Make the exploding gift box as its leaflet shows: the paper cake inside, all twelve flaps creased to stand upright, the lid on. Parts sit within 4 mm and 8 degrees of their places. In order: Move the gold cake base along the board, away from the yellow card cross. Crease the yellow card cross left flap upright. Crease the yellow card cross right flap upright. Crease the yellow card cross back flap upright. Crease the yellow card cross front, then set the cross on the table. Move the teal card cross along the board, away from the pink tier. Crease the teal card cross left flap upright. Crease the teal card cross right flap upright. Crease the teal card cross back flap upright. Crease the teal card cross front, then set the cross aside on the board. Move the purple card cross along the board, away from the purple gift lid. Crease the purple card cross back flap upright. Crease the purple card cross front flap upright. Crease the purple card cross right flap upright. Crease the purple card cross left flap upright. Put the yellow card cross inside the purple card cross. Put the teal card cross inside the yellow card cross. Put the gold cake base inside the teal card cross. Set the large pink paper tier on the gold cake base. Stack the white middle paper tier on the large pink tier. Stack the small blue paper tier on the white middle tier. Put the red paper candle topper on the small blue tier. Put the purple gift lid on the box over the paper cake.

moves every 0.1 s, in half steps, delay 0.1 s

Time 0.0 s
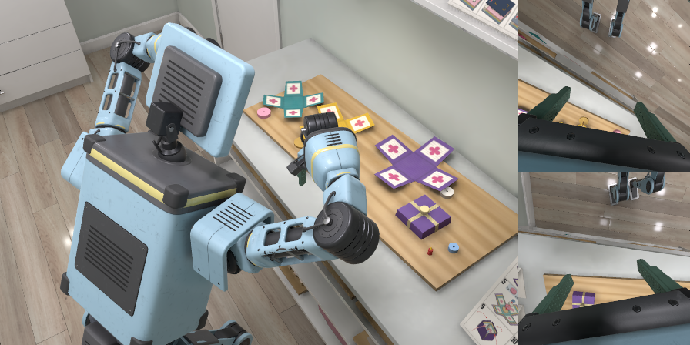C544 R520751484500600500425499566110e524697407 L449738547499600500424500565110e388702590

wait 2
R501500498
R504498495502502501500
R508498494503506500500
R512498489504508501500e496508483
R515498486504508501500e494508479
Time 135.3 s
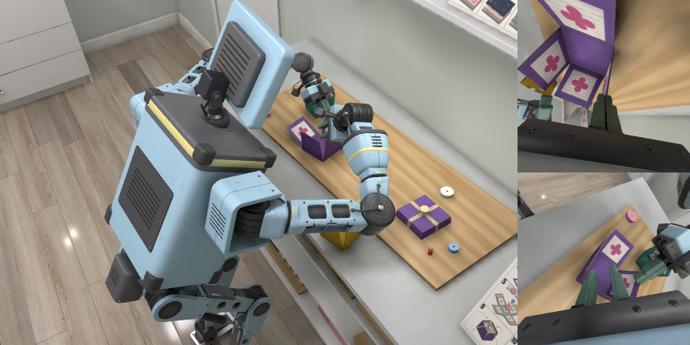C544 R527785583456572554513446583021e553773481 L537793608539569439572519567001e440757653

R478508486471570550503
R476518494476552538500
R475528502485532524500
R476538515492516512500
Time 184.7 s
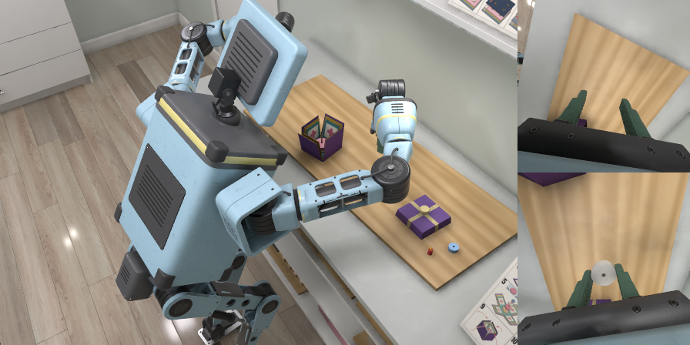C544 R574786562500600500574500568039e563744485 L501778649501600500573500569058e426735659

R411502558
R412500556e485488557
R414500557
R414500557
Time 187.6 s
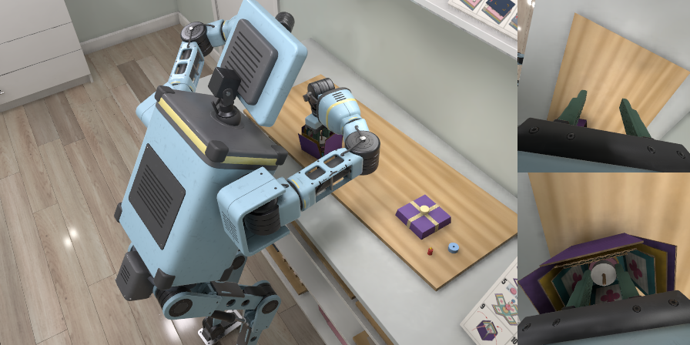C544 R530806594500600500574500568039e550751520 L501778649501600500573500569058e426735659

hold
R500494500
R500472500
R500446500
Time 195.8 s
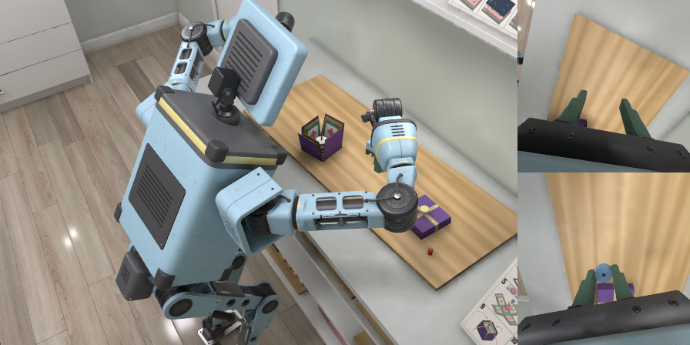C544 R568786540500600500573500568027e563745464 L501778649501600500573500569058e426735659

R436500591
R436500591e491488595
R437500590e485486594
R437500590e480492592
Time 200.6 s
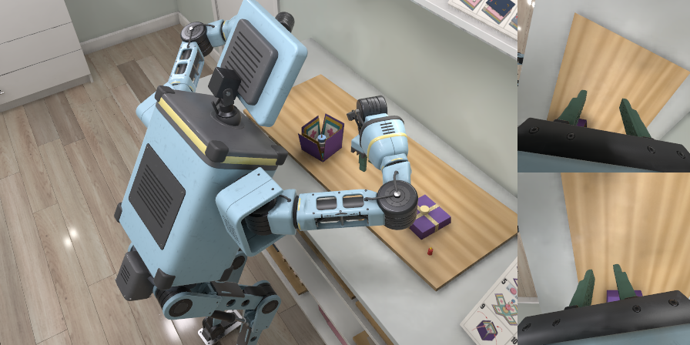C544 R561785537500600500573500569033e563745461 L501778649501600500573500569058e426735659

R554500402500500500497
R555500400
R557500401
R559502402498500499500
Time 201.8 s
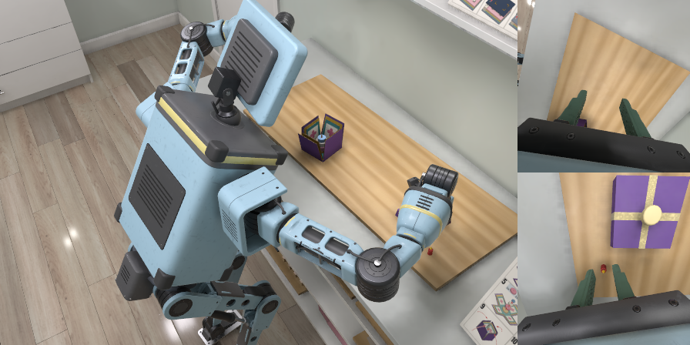C544 R594800478500600500573500569030e545753420 L501778649501600500573500569058e426735659

hold
hold
hold
R500518496
R502538492
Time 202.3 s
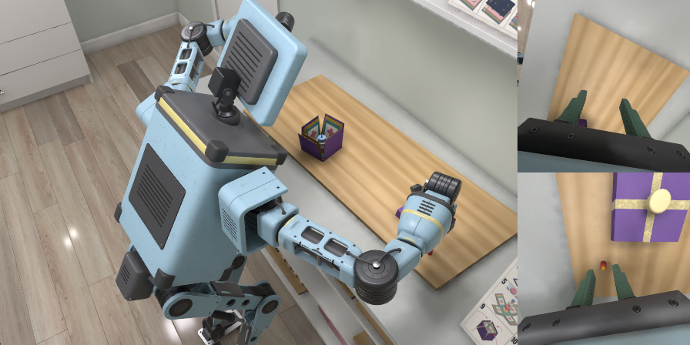C544 R595802476500600500573500569030e544754419 L501778649501600500573500569058e426735659

R503546495
R501542498e499500497
R499526502
hold
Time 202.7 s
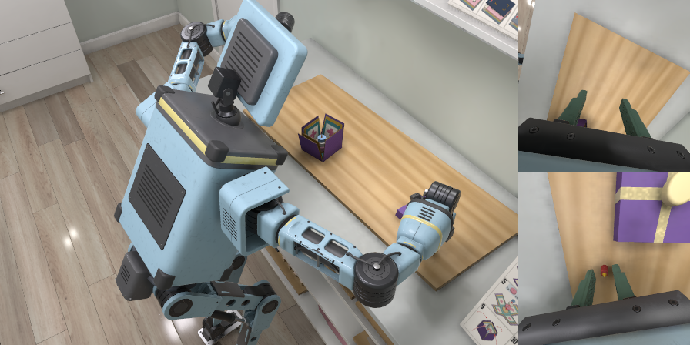C544 R595811475500600500573500569030e543755418 L501778649501600500573500569058e426735659

hold
R500500500500500500497
hold
R500500500500500500497
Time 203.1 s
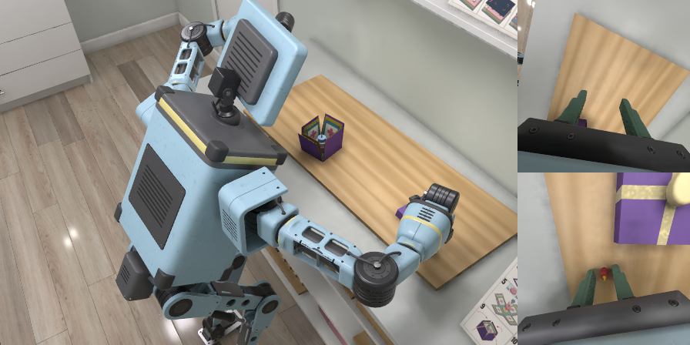C544 R595812475500600500573500569027e543754418 L501778649501600500573500569058e426735659

hold
R500500500500500500497
hold
R500500500500500500497
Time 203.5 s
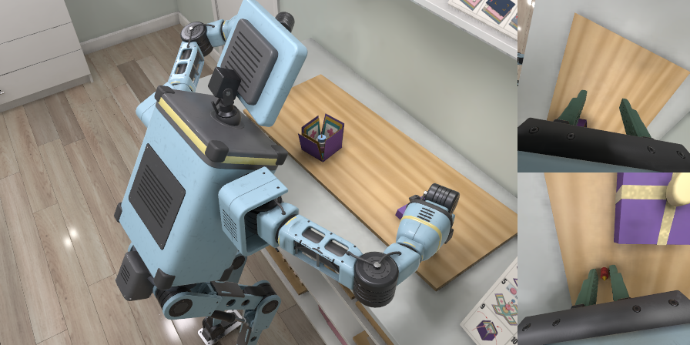C544 R595812475500600500573500569021e543754418 L501778649501600500573500569058e426735659

hold
R500500500500500500497
hold
R500500500500500500497
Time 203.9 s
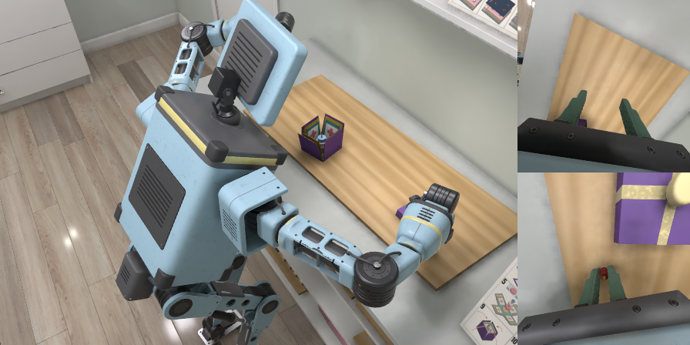C544 R595812475500600500573500569015e543754418 L501778649501600500573500569058e426735659

hold
R500500500500500500497
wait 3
R499478502
R496458509
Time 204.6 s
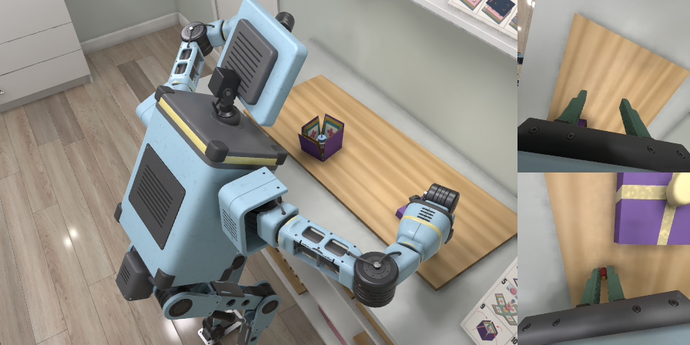C544 R595812475500600500573500569013e543754418 L501778649501600500573500569058e426735659

R484450530
R471450553
R461448570
R455448578
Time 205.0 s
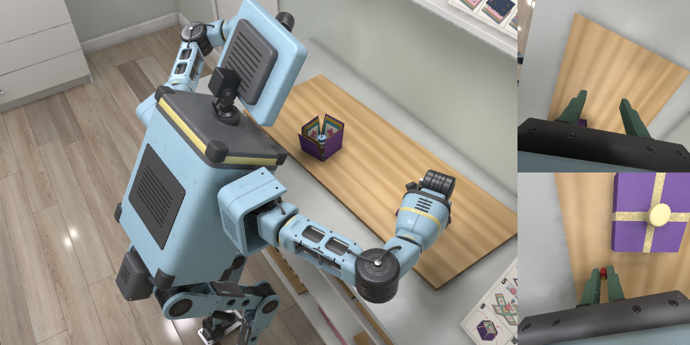C544 R592802482500600500573500569013e545753420 L501778649501600500573500569058e426735659

R452450584
R455454583e533478548
R452460584
R451466587
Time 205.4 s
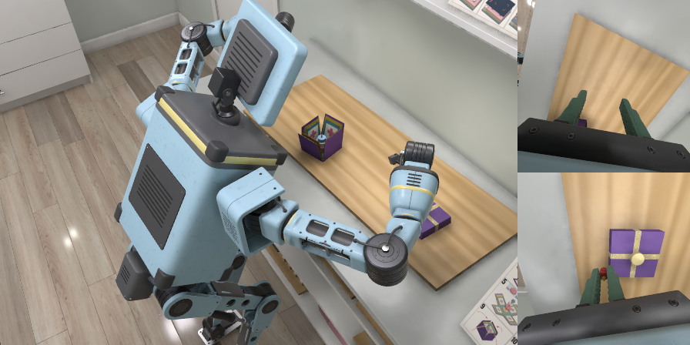C544 R582791499500600500573500569013e552750430 L501778649501600500573500569058e426735659

R448478593
R447490595
R448496593
R450498594
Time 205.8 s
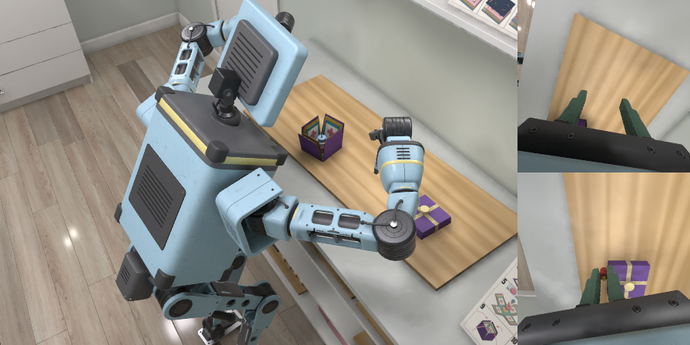C544 R571786519500600500573500569013e559747445 L501777649501600500573500569058e426735659

R449500596e519486588
R447500595e513486590
R447500595e508488592
R448502593
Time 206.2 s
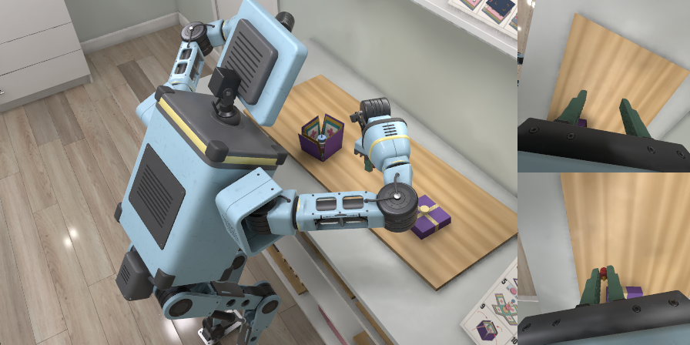C544 R560785540500600500573500569013e563744465 L501777649501600500573500569058e426735659

R449500596
R447500595
R450500594
R450500594
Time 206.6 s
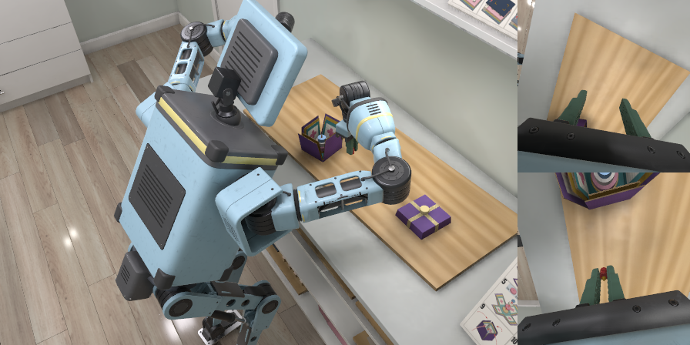C544 R549785561500600499573500569013e563743486 L501778649501600500573500569058e426735659

R447500595
R448500593e463488593
R454500585
R459498574
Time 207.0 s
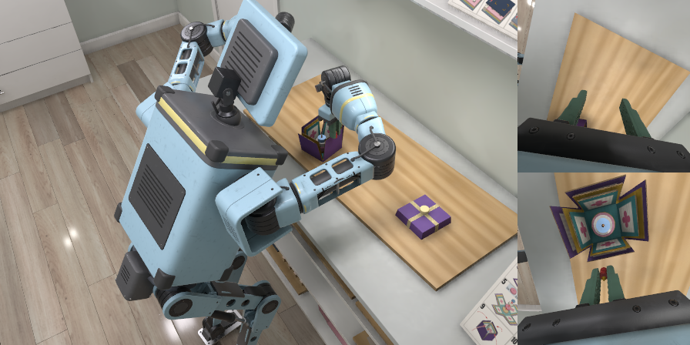C544 R538785581500600499573500569013e556741507 L501778649501600500573500569058e426735659

R478500543
R493500515
R500500500502500501500
L500500500
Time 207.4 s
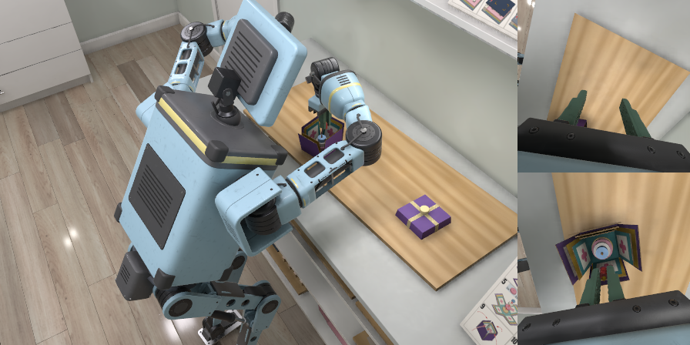C544 R532785591500600499573500569013e550741517 L501778649501600500573500569058e426735659

R500502500
R491506509
R484514517
R484528515
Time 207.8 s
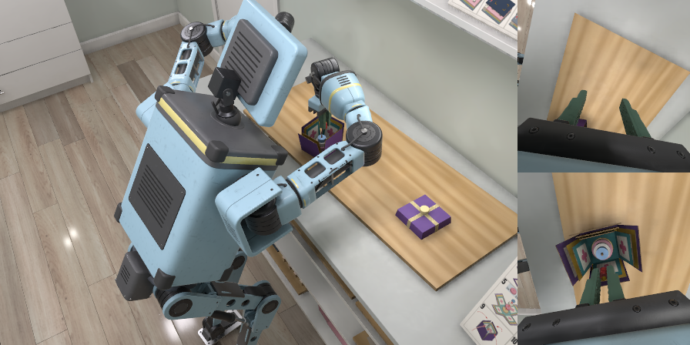C544 R532786592500600500573500569013e550741518 L501778649501600500573500569058e426735659

R494540508
R499540502
R500534500
R500528500
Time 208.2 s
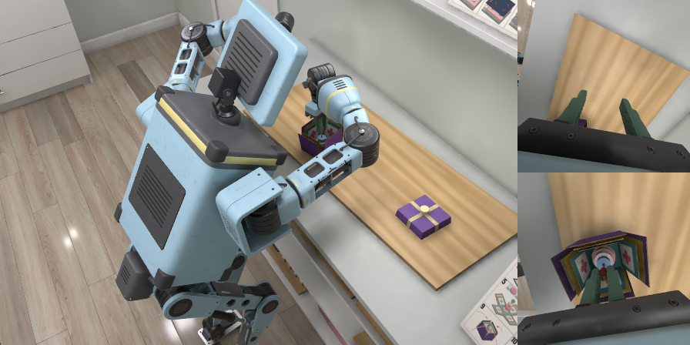C544 R530793594500600500573500569013e550745520 L501778649501600500573500569058e426735659

R499524502
R500514500
R500504500
hold
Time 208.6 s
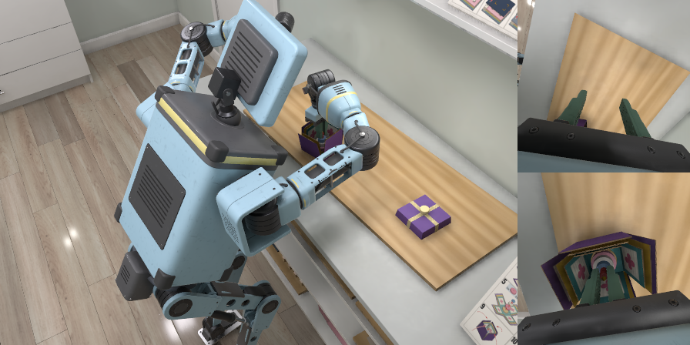C544 R530798594500600500573500569013e550747520 L501778649501600500573500569058e426735659

hold
R500500500500500500506
hold
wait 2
R500488500
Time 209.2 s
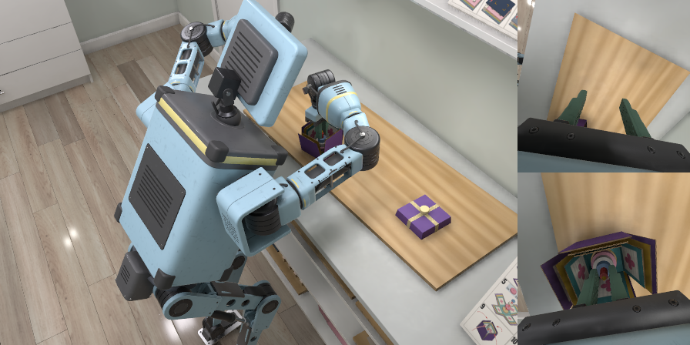C544 R530798594500600500573500569019e550747520 L501778649501600500573500569058e426735659

R500464500
R501448498 L511502490500500500497
R504444495500498500500 L530506472
R519456478500490500503 L550510453500500500497
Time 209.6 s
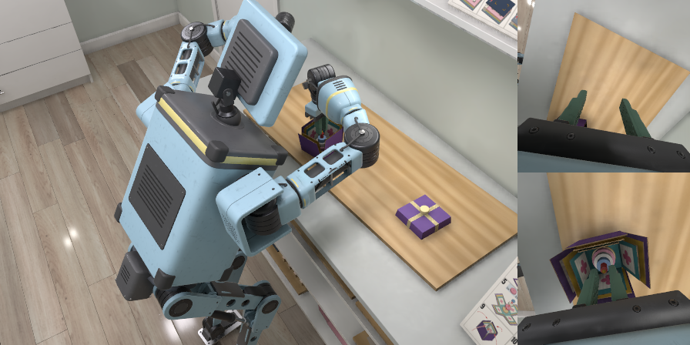C544 R529792594500600500573500569019e549744520 L502778649501600500573500569055e427735659

R540476452500478500500 L564514437500500500497
R557492429500468500504 L572516430500500500497
R565498417500464500500 L573516428500500500497e576494469
R565500416500462500503 L572514430500498500497e577492463
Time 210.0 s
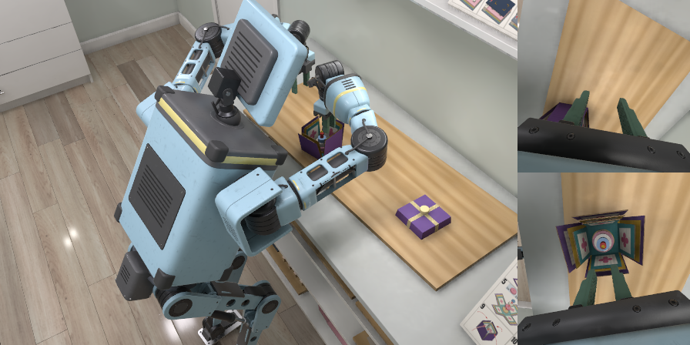C544 R537785585500600500562500579026e555742510 L515780636500600500573500569049e441735655

R566500414498462499500 L572516430500498500497e579496457
R568500415498462499504 L572516430500500500497
R568500415500462500500 L571516432500500500497
R567500417500462500503 L564514437500500500497
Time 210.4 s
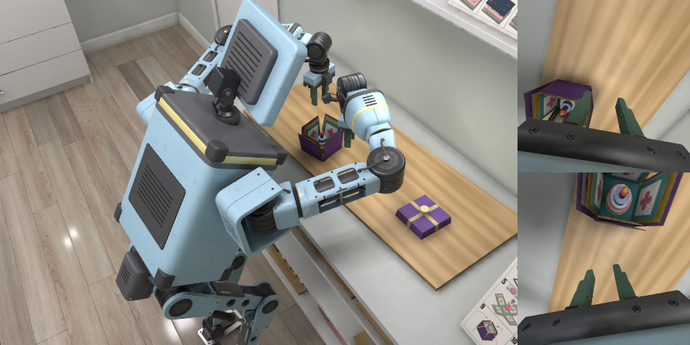C544 R552785566500600500537500593033e562744491 L530784621500600500572500569043e458734646

R567500417498460499500e507500417 L554512446500500500497
R567500416498460499504 L537508462501500498497
R568498415498462499500 L516504483501500498497
R568498415498462499503 L503500497498500499497
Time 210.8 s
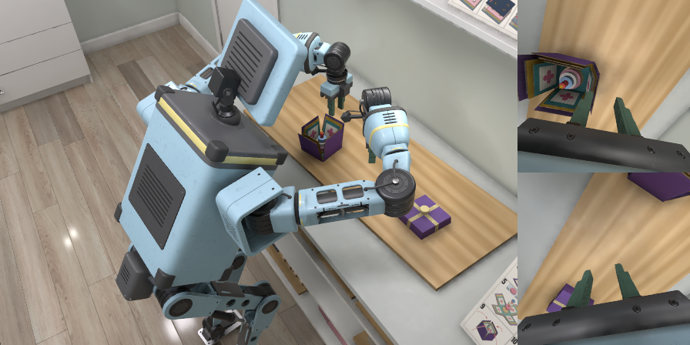C544 R566785548500600500509500600040e564745472 L542786610500600500572500569037e471736636

R567500417500460500500 L499500502498500499497
R565506417500460500504 L499500502500500500497
R567512417498458499500 L500500500500500500497
R566524418498460499500 L500500500500500500497
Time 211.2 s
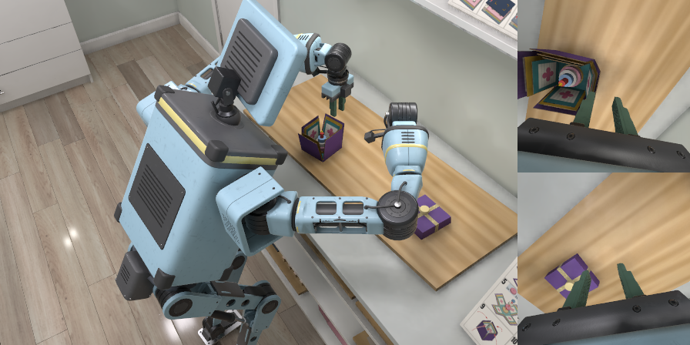C544 R581786529500600501480499598047e562747456 L543786610500600500572500569031e471736636

R562538423500466500500 L500500500500500500497
R552546436500472500500e485512456 L500500500500500500497
R540546452498478499500 L500500500500500500497
R524532472499486497500 L499502502500500500497
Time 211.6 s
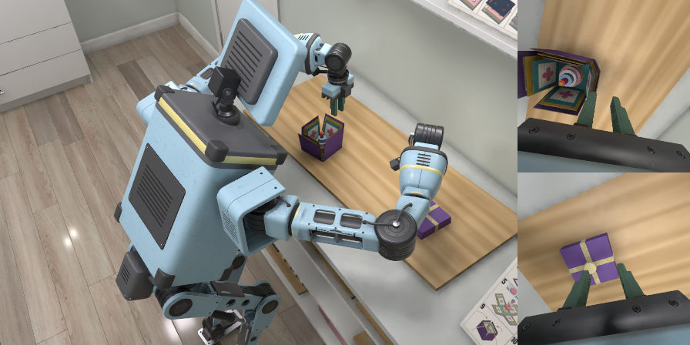C544 R594793512499600500455499589047e559751445 L543786609500600500572500569025e471736636

R510516487 L499502502500500500497
L500498500500500500497
L500498500500500500497
L500500500500500500497
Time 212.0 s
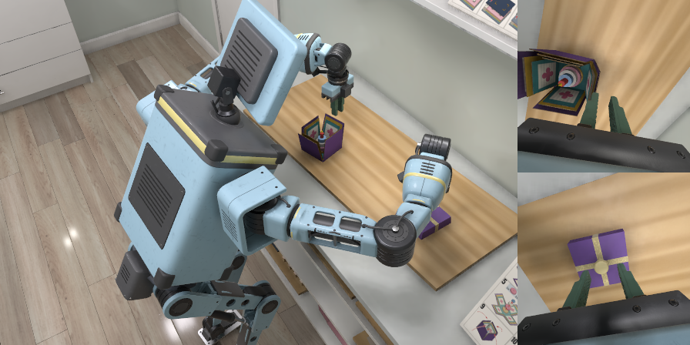C544 R597797509500600500450500586047e558752442 L543786610500600500572500569019e471736636

R500500500 L500500500500500500497
L500500500500500500497
L500500500500500500497
L500500500500500500497
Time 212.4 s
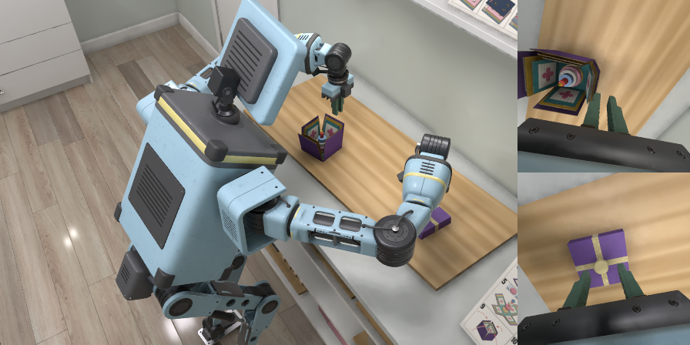C544 R597797509500600500450500586047e558752442 L543786610500600500572500569013e471736636

L500500500500500500497
L500500500500500500497
hold
R501504498 L502502501500500500512
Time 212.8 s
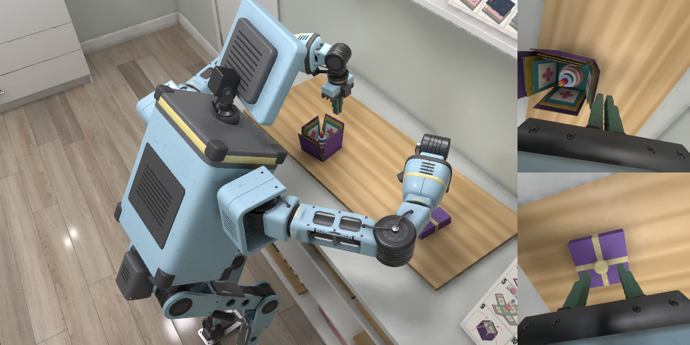C544 R597797509500600500450500586047e558752442 L543786610500600500572500569005e471736636

R504520495 L506508507
R507534494 L508520510
R506538496 L503532503
R503534499 L494534493
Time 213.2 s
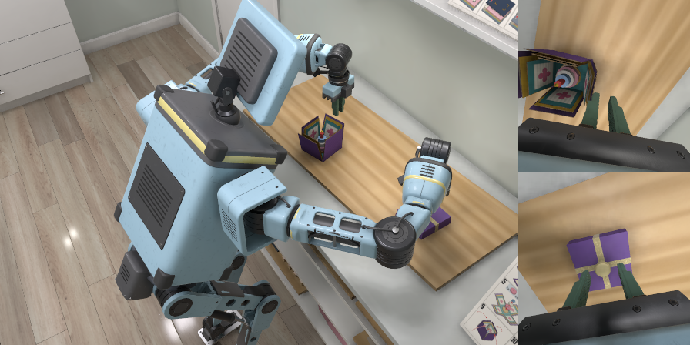C544 R598801508500600500450500586047e558753442 L544788611500600500572500569017e471737636

R498518499 L484522486
R498506499e499504497 L481508480e490494507
Re502498501 L479500479
L482494483
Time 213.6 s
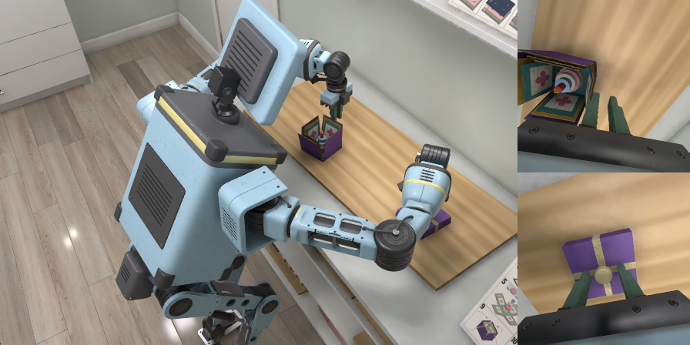C544 R598806508500600500450500586047e558755442 L541793608500600500572500569017e470738637

L491476491
L500464496
L504470482
L505480460
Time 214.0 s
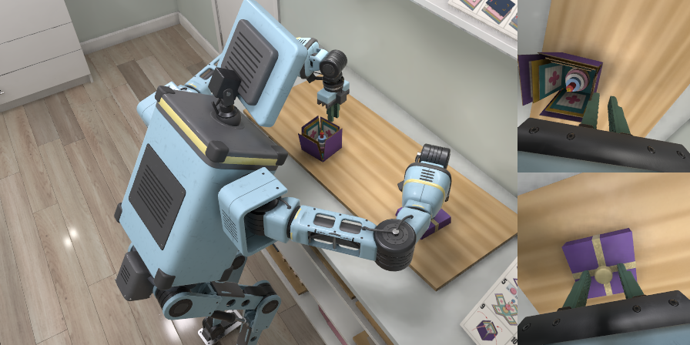C544 R598806508500600500450500586047e558755442 L539789606500600500572500569017e469736638

L503490431e525486470
L502498410e531486461
L502504410e528492462
R500500500 L500512428
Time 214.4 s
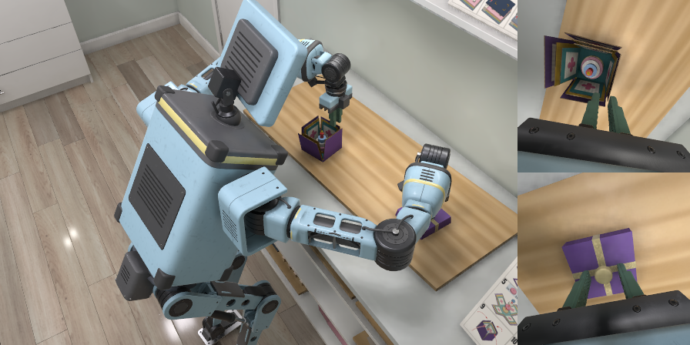C544 R598806508500600500450500586047e558754442 L540786592500600500572500569017e474733632

L499528460
L496538489
L489530510
L484506517
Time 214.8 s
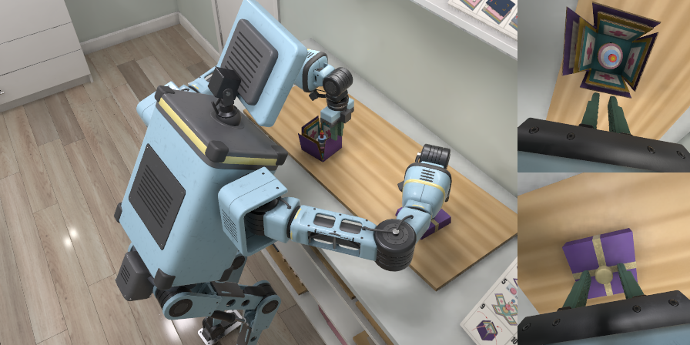C544 R598806508500600500450500586047e558754442 L539792583500600500572500569017e478736628

L491478509
L495464497
L476470489
L451482486e479478517
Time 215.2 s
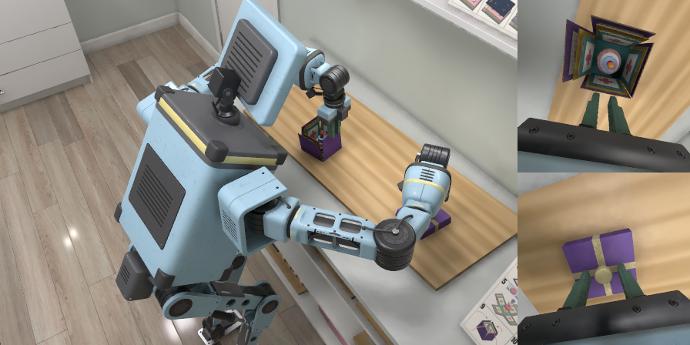C544 R598806508500600500450500586047e558754442 L537789584500600500572500569017e476735630

L423492484e466480531
L405498481e461488537
L404502480e463490533
L420510483
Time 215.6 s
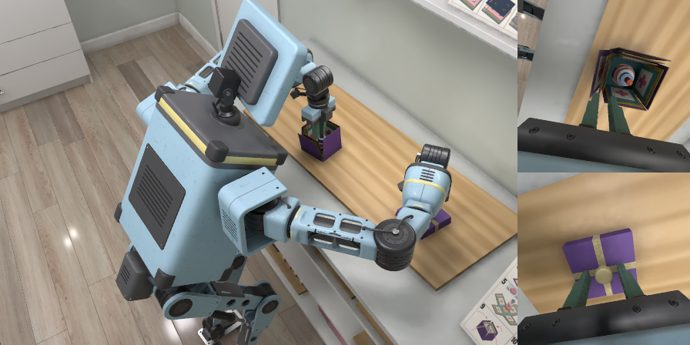C544 R598806508500600500450500586047e558754442 L522787581500600500572499569017e469731636

L453530492
L486540502
L511530514
L522514523
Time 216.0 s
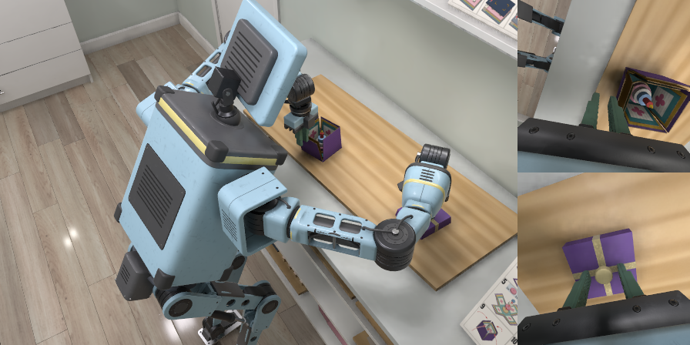C544 R598806508500600500450500586047e558754442 L511792579500600500572500569017e465733640

L525504527
L522500523
L514498513
hold
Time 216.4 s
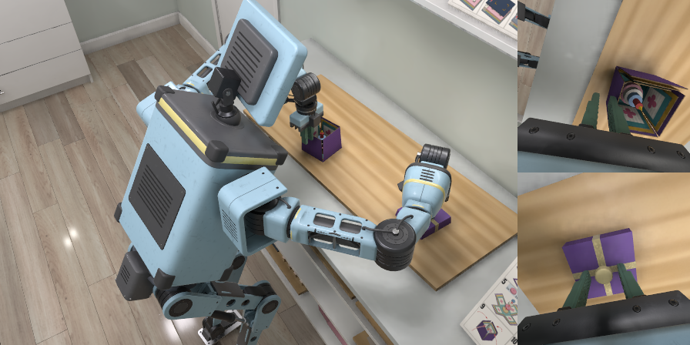C544 R598806508500600500450500586047e558754442 L515793584500600500572500569017e465735641

hold
R500500500500500500497
hold
R500500500500500500497
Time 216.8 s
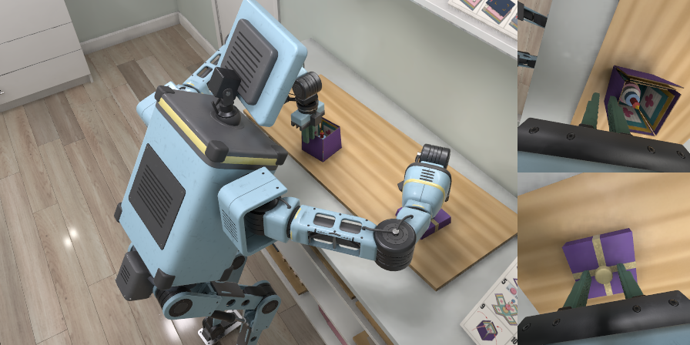C544 R598806508500600500450500586044e558754442 L516793584500600500572500569017e465735641

hold
R500500500500500500497
hold
R500500500500500500497
